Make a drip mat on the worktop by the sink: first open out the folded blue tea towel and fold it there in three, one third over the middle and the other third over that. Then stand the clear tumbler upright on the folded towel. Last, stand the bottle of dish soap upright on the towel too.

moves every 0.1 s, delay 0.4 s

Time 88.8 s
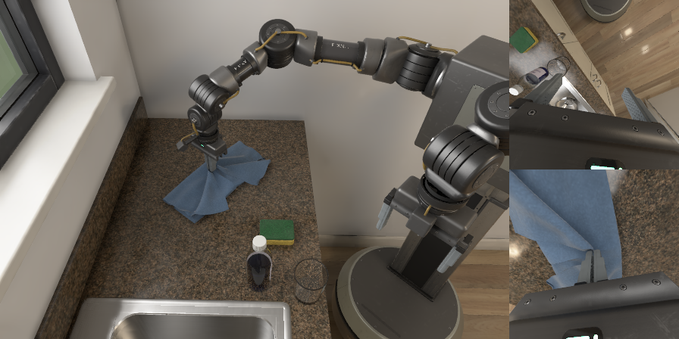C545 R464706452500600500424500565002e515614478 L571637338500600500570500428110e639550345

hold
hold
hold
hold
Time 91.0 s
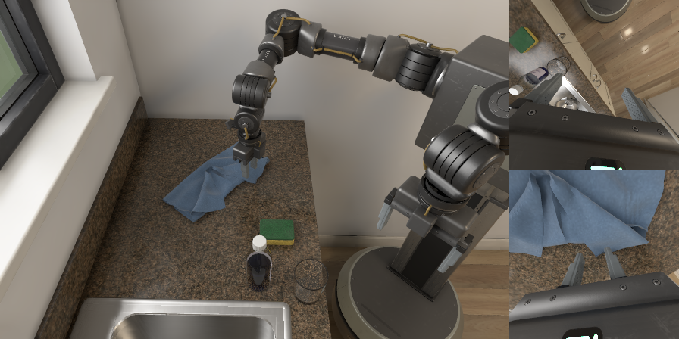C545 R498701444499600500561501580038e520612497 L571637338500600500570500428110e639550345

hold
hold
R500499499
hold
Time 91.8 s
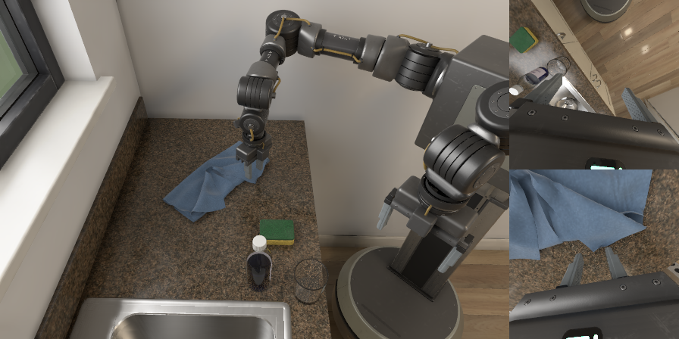C545 R500701443500600500565500576041e520612497 L571637338500600500570500428110e639550345

R505520497
R504522496
R503519497
R501514499500500500460
hold
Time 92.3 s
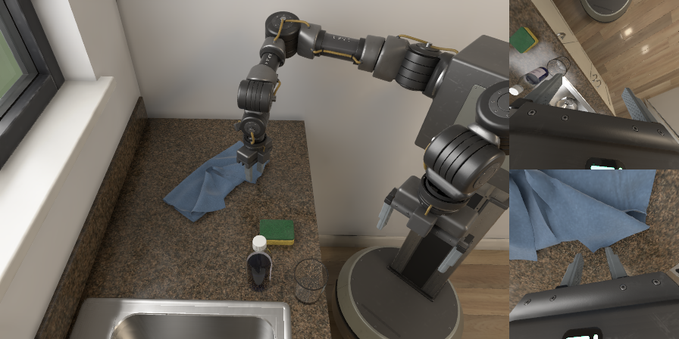C545 R501705443500600500565500576041e519614496 L571637338500600500570500428110e639550345

R500502501
R500502501
hold
R499501501
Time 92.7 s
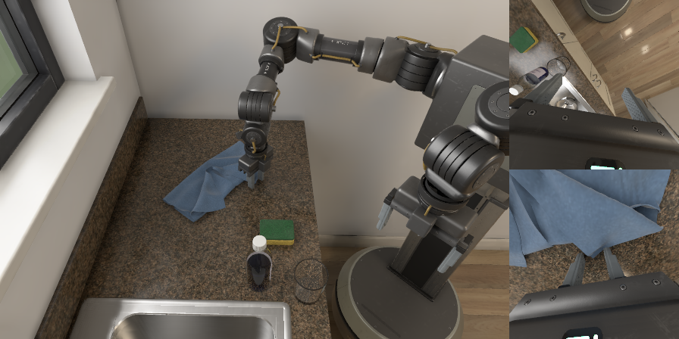C545 R501711442500600500565500576029e518616494 L571637338500600500570500428110e639550345

R499501502
hold
R499500503
R498491506503500497500
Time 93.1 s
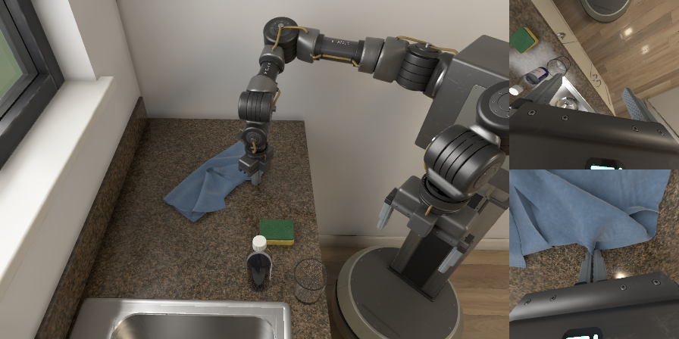C545 R501711442500600500565500576002e518617494 L571637338500600500570500428110e639550345

R497481509506500495500
R497474510507500494500e497480487
R498475510507500494500e497479486
R498483507505500496500e498486489
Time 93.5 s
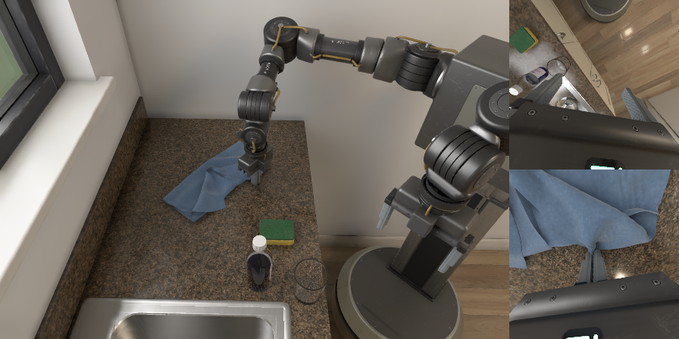C545 R501710444501600501565498576002e519616495 L571637338500600500570500428110e639550345

Re499496494
R500499501
hold
hold
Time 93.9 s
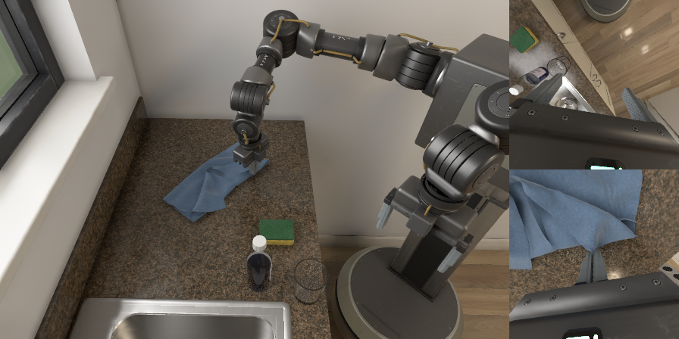C545 R500702447508599509565488575002e518610491 L571637338500600500570500428110e639549345

R497499510503500499500
R492498521506500499500e500494497
R487494534509500499500e501490499
R484491542511500500500e501490499
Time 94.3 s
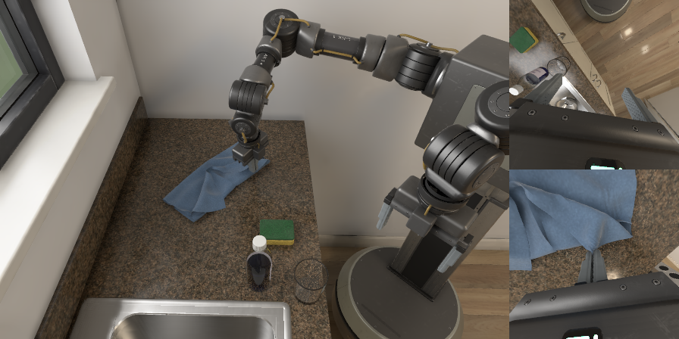C545 R499701447509599510565486575002e518609490 L571637338500600500570500428110e639550345

R483496546514501500500e499496495
R484505546517502500500e496500486
R485515543518502501500e494505480
R487519539517502501500
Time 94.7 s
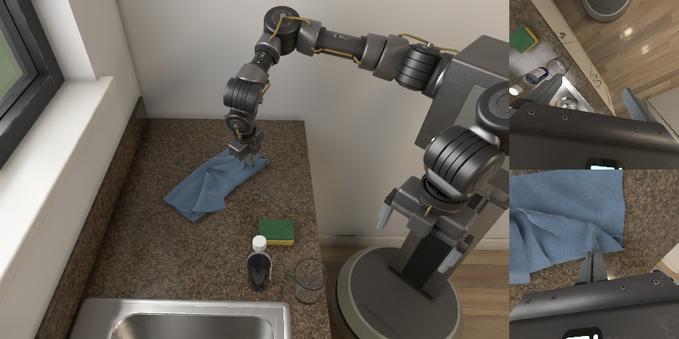C545 R496699457510598519565479574002e518607490 L571637338500600500570500428110e639550345

R490519531512501501500
R493513522507501501520
R496506513503500501500
R498501507
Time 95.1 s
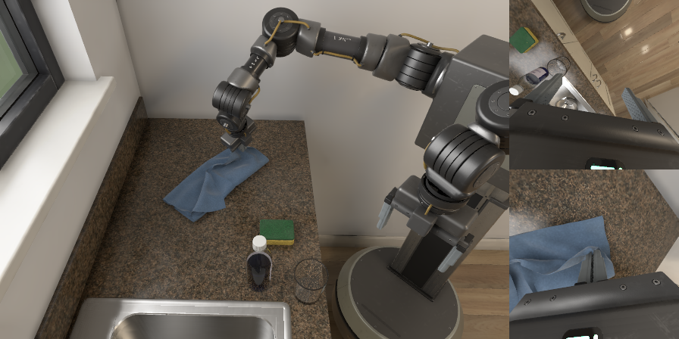C545 R489702474510592539566465566002e517607486 L571637338500600500570500428110e639550345

hold
hold
hold
hold
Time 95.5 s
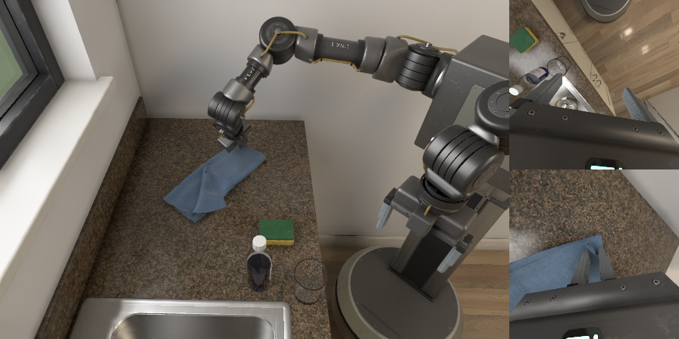C545 R487707482510588547567459562022e515611482 L571637338500600500570500428110e639550345

hold
hold
hold
R500491497498499501500
R499482492494499501500
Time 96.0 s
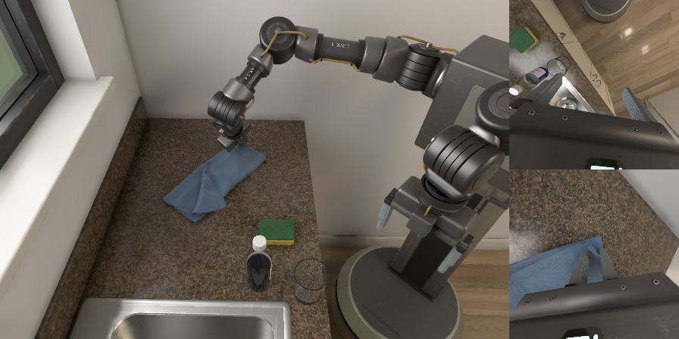C545 R486707483510588547567459562022e516611483 L571637338500600500570500428110e639550345

R497475480491498502500
R496475468488498502500
R494481452487498502500
R493488441487498502500e498488484
R492494436488498502500
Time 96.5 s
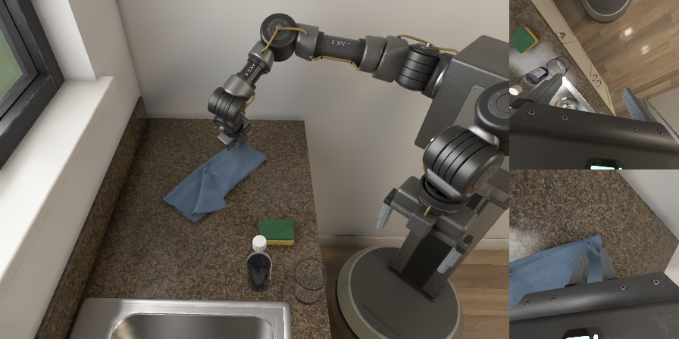C545 R486704481509589544567462564022e516609485 L571638338500600500570500428110e639550345

R492497435488499502506
R491501436488499502500
R491504437488499502510
R489508437489499502500
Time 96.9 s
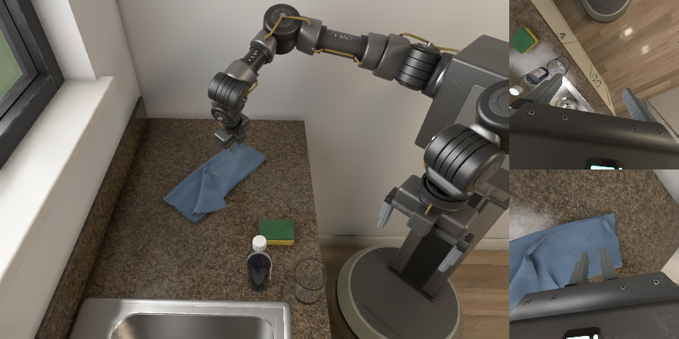C545 R484696465505596529566475571022e517604485 L571637338500600500570500428110e639550345

R489510438489500502504
R490510447491500502500
R492508461493500501500
R496505479496500501500
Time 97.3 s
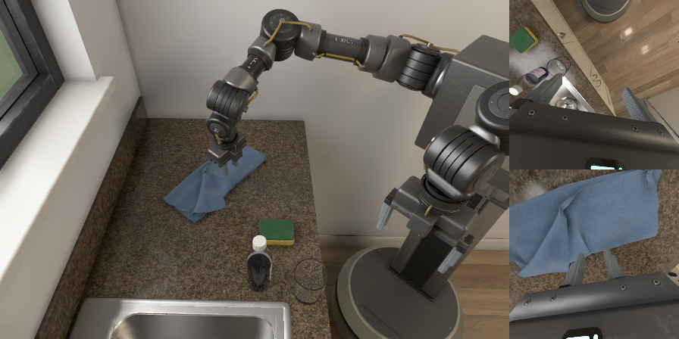C545 R481696439502599513565488575036e515604473 L571637338500600500570500428110e639550345

hold
hold
R500499501
hold
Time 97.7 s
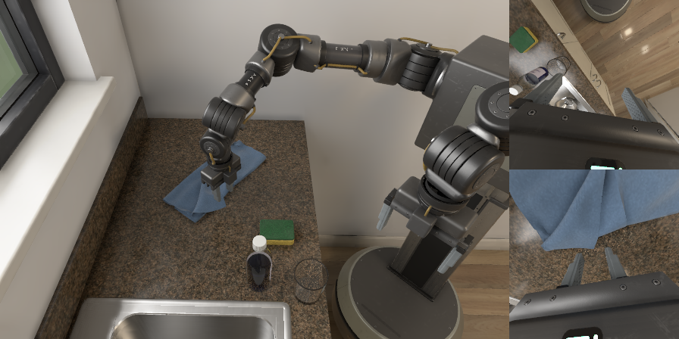C545 R477700418501600502565498576040e514608461 L571638337500600500570500428110e639550345

R500503500
R499510501
R499518502
R499523502
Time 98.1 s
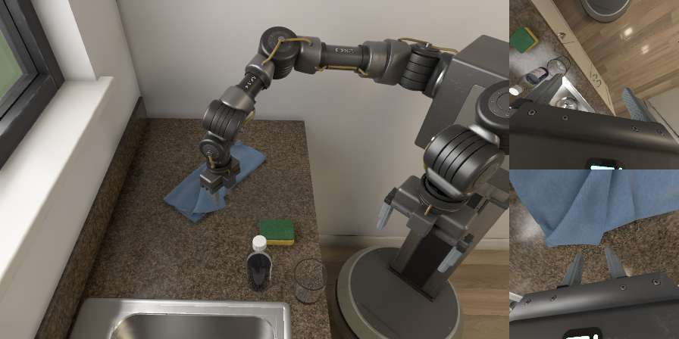C545 R477700416500600500565500576040e514608460 L571637338500600500570500428110e639550345

R500523501
R501518500
R500510500500500500460
hold
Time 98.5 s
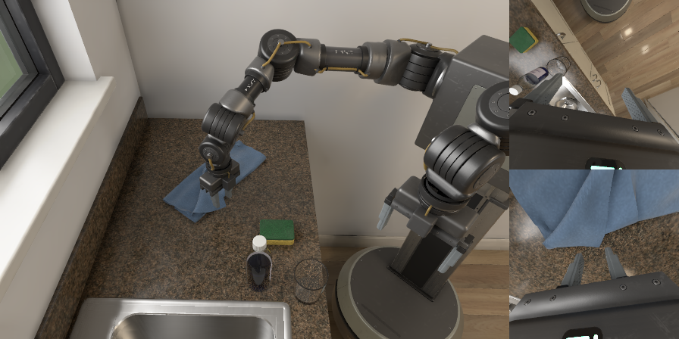C545 R477704416500600500565500576040e514610459 L571637338500600500570500428110e639550345

R499501500
hold
R499501501
R499501501
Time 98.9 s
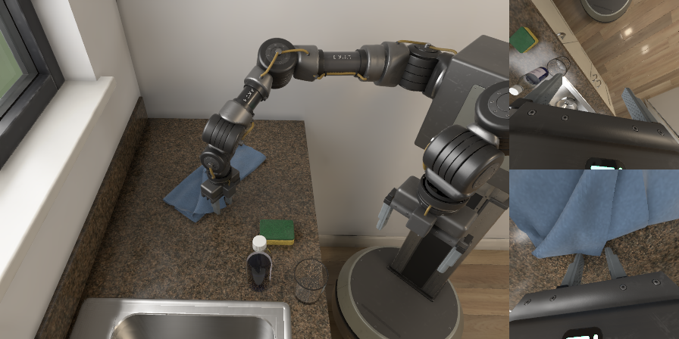C545 R477711417500600500565500576039e513615458 L571637338500600500570500428110e639550345

R499501501
R499501501
R498498501
R496493501
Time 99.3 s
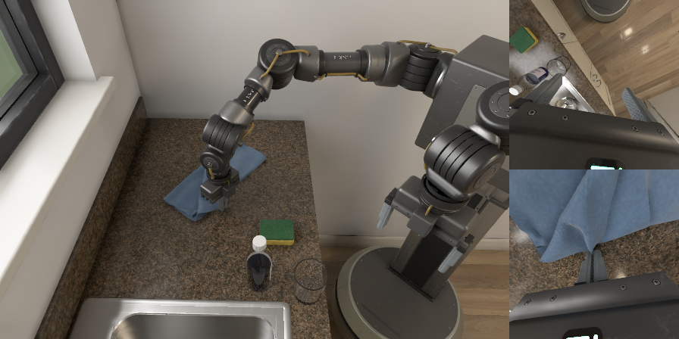C545 R476711417500600500565500576003e513615458 L571637338500600500570500428110e639550345

R493486501
R491479501
R491478502
R492480502
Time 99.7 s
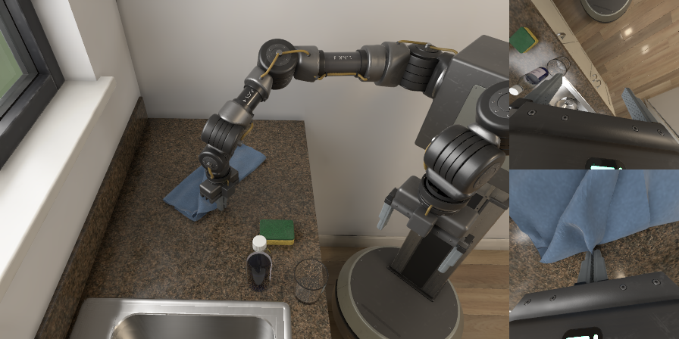C545 R476711417500600500565500576003e513615458 L571637338500600500570500428110e639550345

R495488501
R497494500
hold
hold
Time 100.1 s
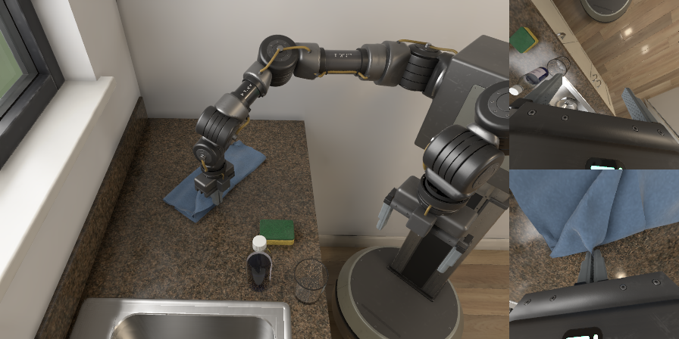C545 R472703417500600500565500576003e514611457 L571637338500600500570500428110e639550345

hold
R491499503500500504500
R479498506500500508500
R466494509499499512500
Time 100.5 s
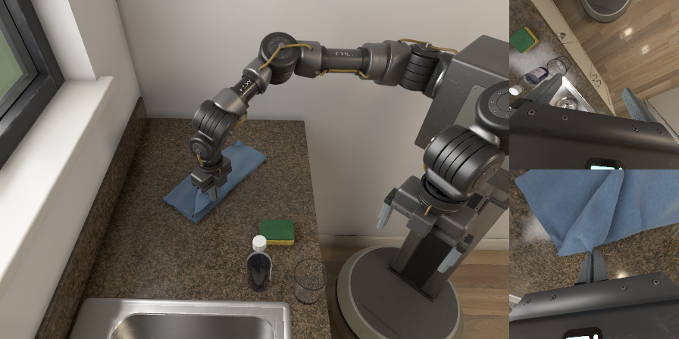C545 R471701418500600500565500576003e514610456 L571637338500600500570500428110e639550345

R459491510499499514500
R457496510498499516500e499507511
R458506509498499517500e498515512
R461516508498498516500 Le500500500
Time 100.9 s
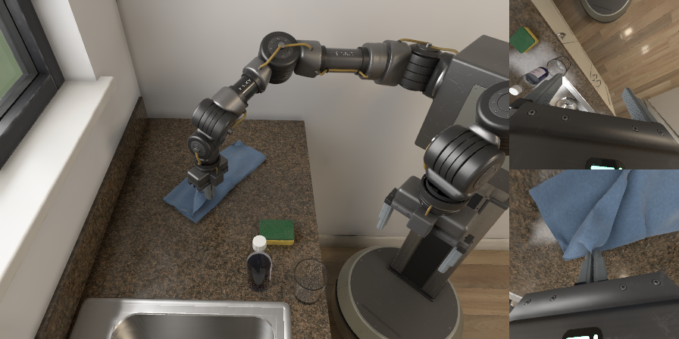C545 R464700419491600500565506576003e514610457 L571637338500600500570500428110e639550345

R463521507499498514500
R471521505499498511500
R479513503499499507520
R489507502
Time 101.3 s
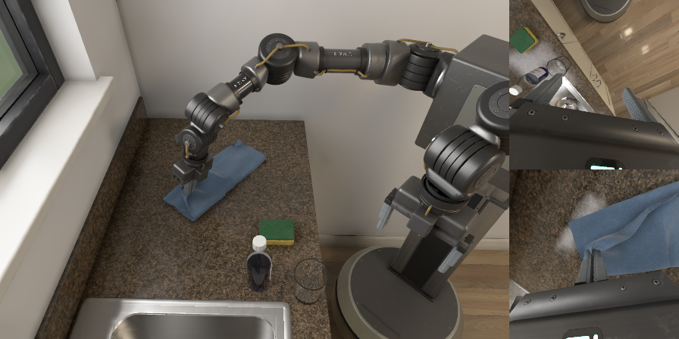C545 R449700422473596497561519577003e514613460 L571637338500600500570500428110e639549345

R495501500
hold
R499499500
hold
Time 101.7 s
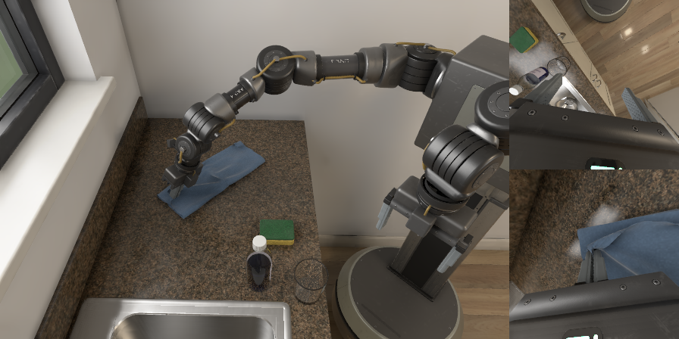C545 R438707424462592495557528577012e513621459 L571637338500600500570500428110e639550345

hold
hold
hold
hold
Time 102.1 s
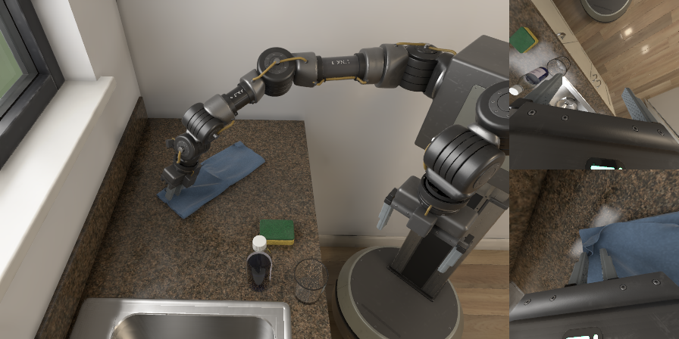C545 R437707425461592495557528577023e513621459 L571637338500600500570500428110e639550345

R503490501501500499500
R507479501501500497503
R516470497501501495500e500475506
R527468492500502493512e501472506
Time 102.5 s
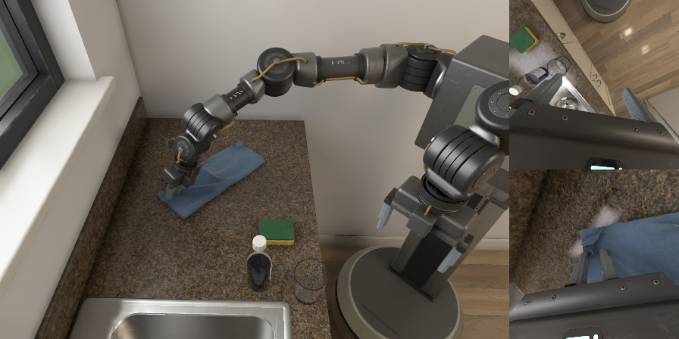C545 R437707424461592495557528577023e513621459 L571637338500600500570500428110e639550345

R541472483500502492500e502473509
R551480476499502492509
R557485471499502492500
R558486470499502491509
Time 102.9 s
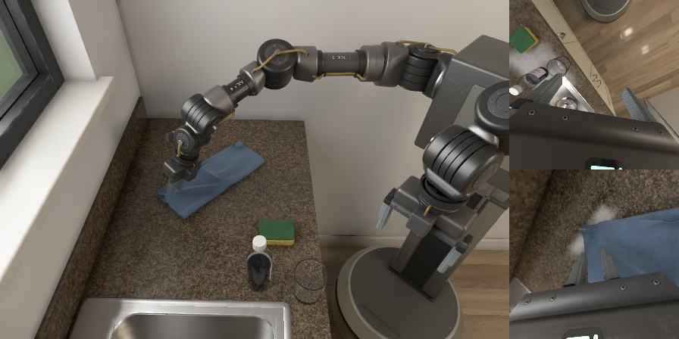C545 R441699424465594496558525577032e513616460 L571637338500600500570500428110e639550345

R560486469498502491500
R560486469498502491510e502487495
R561486469498502491500e503481491
R560486469499501491509e504479486
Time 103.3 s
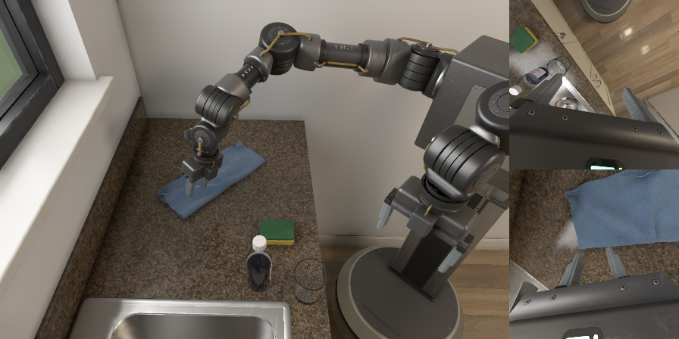C545 R461691415475597496563519575050e514607464 L571637338500600500570500428110e639550345

R560486469498501491500e505478484
R560487469498501491509
R560486469498502491500
R559487470498502492509
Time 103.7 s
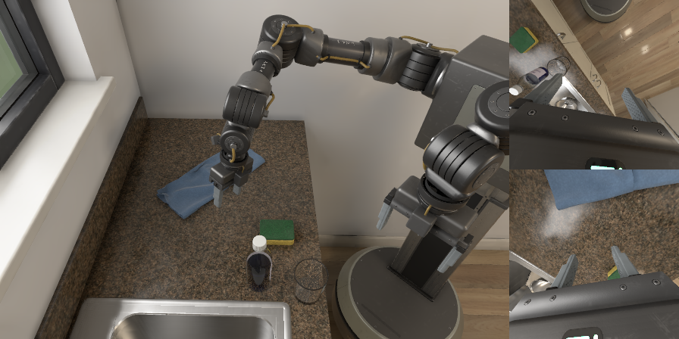C545 R485685403486599494567514573069e515602463 L571637338500600500570500428110e639550345

R557488467498501492500e504493477
R553490466498500492507e505494473
R544493463498500492500e505497471
R537498460498501493505e506502466
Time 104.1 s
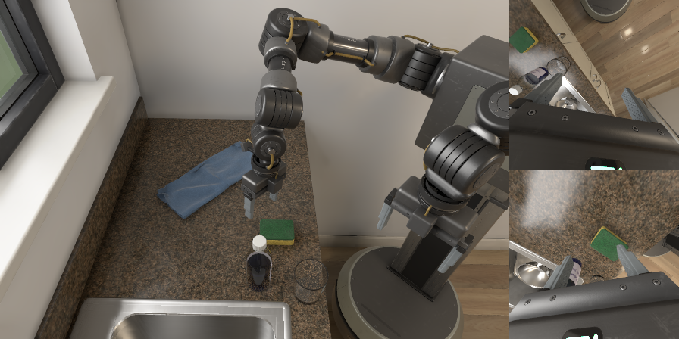C545 R508680392496600492569508572087e516595457 L571637338500600500570500428110e639550345

R526503458498501494500e507505464
R519508455498501495504
R510511453498501496500
R505513452498501497500
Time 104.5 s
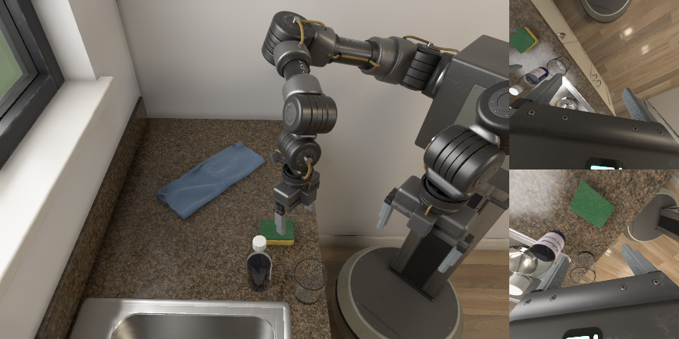C545 R529676376507599489570503571102e519593443 L571637338500600500570500428110e639550345

R502512459498500498500
R501510468498500498500
R500505483
hold
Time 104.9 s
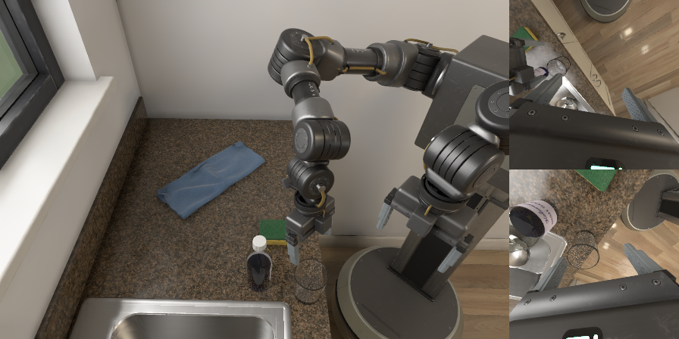C545 R534679360512598487571500570106e522596431 L571637338500600500570500428110e639550345

hold
hold
hold
R500506499
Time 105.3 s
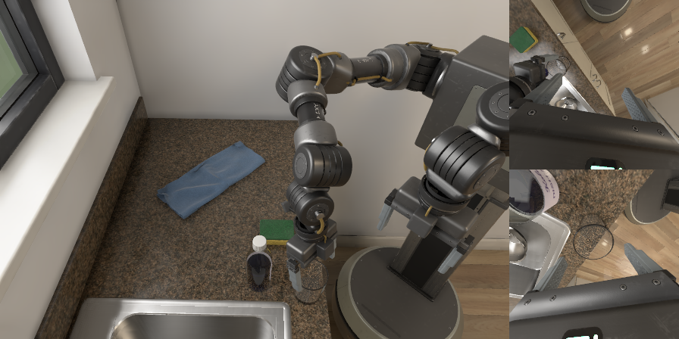C545 R534683349515598486572499570106e526600420 L571637337500600500570500428110e639550345

R500514499
R501523500
R501527501
R500530501
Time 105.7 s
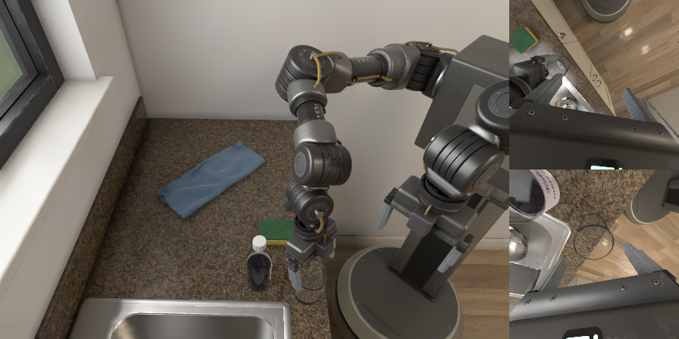C545 R534683349515598485572500570106e526600420 L571637338500600500570500428110e639550345

R500530500
R500525500e500513497
R501519500
R501510500
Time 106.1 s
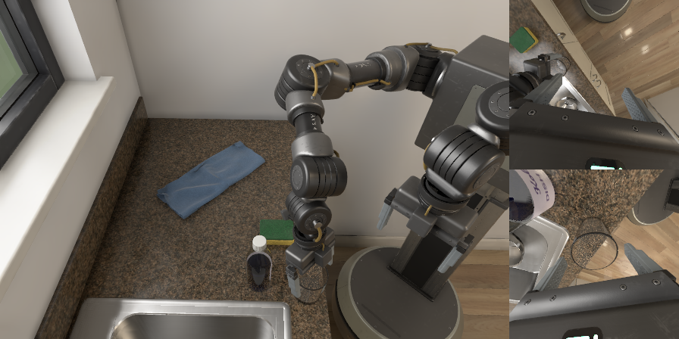C545 R535692349515598485572500570106e525605419 L571637338500600500570500428110e639550345

hold
hold
R500499501500500500494
hold
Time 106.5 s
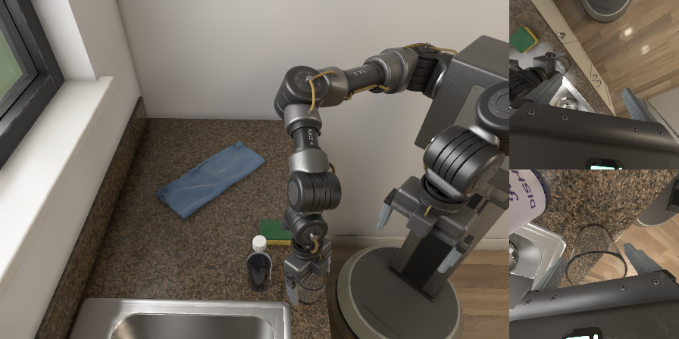C545 R535702349515598485572500570106e525612418 L571637338500600500570500428110e639550345

R500500500
R500500500500500500494
hold
R500500500500500500494
hold
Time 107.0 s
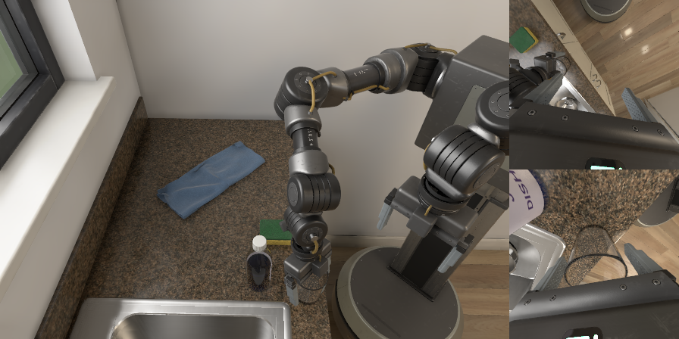C545 R535701349515598485572500570100e525612418 L571637338500600500570500428110e639550345

R501500500500500500494
hold
R500500500500500500494
hold
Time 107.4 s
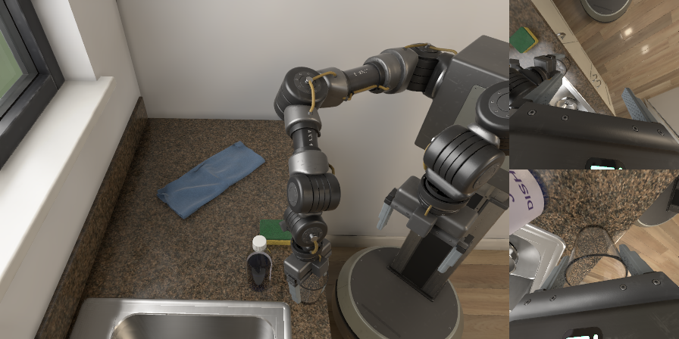C545 R534702349515598485572500570089e525612418 L571637338500600500570500428110e639550345

R500500500500500500494
hold
hold
hold
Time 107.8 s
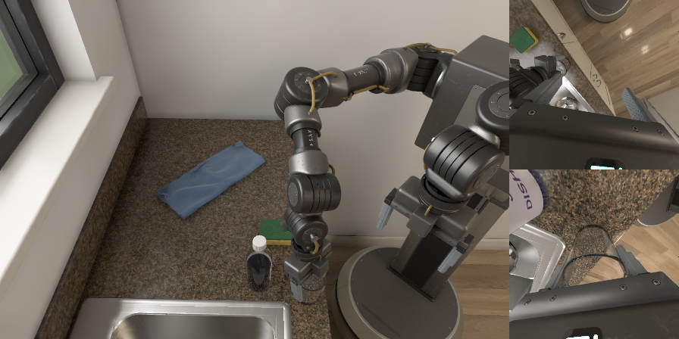C545 R535702349515598485572500570078e525612418 L571637338500600500570500428110e639550345

hold
R500493500
R500486500
R500477500
R501472500
R501473500
R500478500
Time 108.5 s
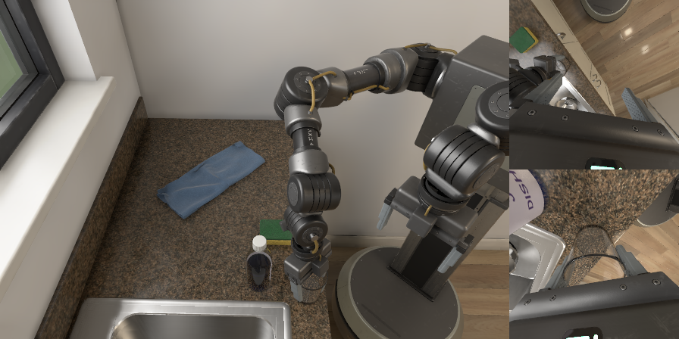C545 R534700349515598485572500570078e525612418 L571638338500600500570500428110e639550345

R500489500
R500495500
hold
hold
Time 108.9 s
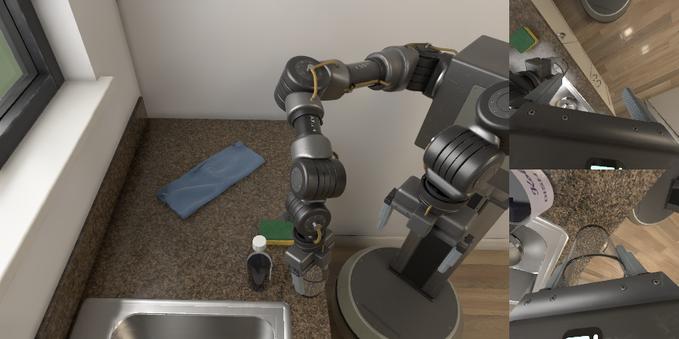C545 R535690349515598485572500570078e525605419 L571637338500600500570500428110e639550345

hold
R501498511500499500500
R503496524500497500500
R503494538500495500500
R503494547500494500500e485491542
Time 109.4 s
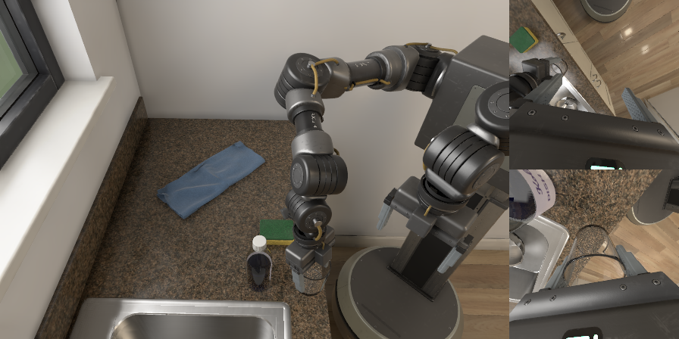C545 R535689349515598485572500570078e525604419 L571638338500600500570500428110e639550345

R500494552500493500500
R497495553500492500500
R490497552500491500500
R483499551500491500500
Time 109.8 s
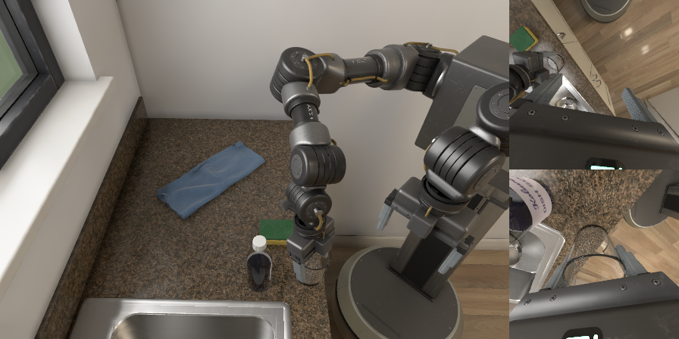C545 R535688357515598486569500572078e522603427 L571638337500600500570500428110e639550345

R476500552501490500500
R472501552501489500500e497498545
R470501551500489500500e499499544
R470502551500489500500e501500542
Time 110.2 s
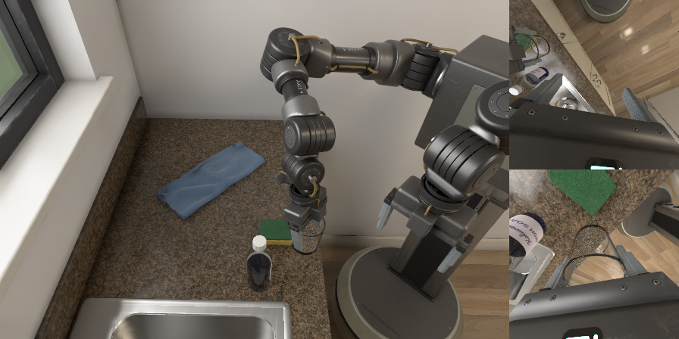C545 R533687380516598487560501580078e516601450 L571637338500600500570500428110e639550345

R470501550500489500500e503499537
R469502551501489500500
R469501551501489500500
R469502552501488500500
